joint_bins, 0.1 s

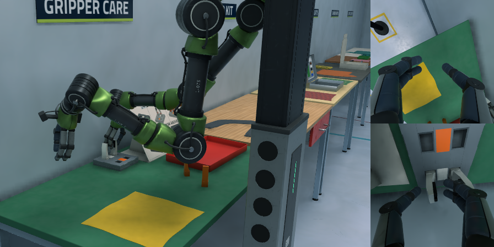R joints -12 31 54 -39 -81 -68, 688 -160 82, 25 6 -97, -2 100 5, 44, tips 0 -31 146, 12 30 147, -12 30 146. L joints 41 -2 127 42 -93 119, 443 420 258, 24 9 -97, 85 -51 17, 40, tips 0 28 145, 12 -29 146, -12 -29 146. Torso joints 734. Base. Camera -474 1321 697, 46 -85 -26, -88 -48 4

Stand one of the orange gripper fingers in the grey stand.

128 128 131 128 126 127 88 128 128 128 128 128 128 128 128 128 128 128 128 128 128 128 88 128 128 128 128 128 128 128 128 128 128 128 128 128
